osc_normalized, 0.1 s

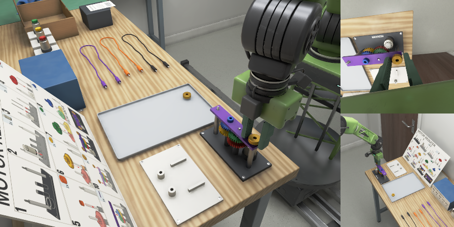R 740 183 92, 0 0 -100, -1 100 0, 32. Camera 1102 401 514, -44 -62 -66, -80 60 -4

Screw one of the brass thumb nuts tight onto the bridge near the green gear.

[0.000, 0.000, 0.000, 0.000, 0.001, -0.008, 1.00]
